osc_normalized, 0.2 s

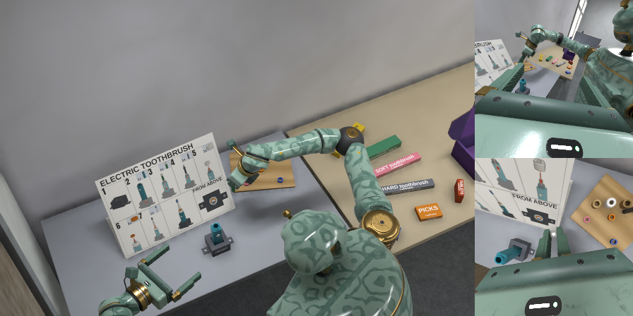R 586 -182 154, 44 6 -90, 15 -99 1, 12. L 409 203 343, -3 -100 -7, -100 3 2, 110. Base. Camera -254 666 1729, 44 -46 -77, -74 -67 -2

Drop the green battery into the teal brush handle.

[-0.112, 0.262, 0.089, -0.004, -0.002, 0.130, 1.00, 0.000, 0.000, 0.000, 0.000, 0.000, 0.000, -1.00, 0.000, 0.000, 0.000]
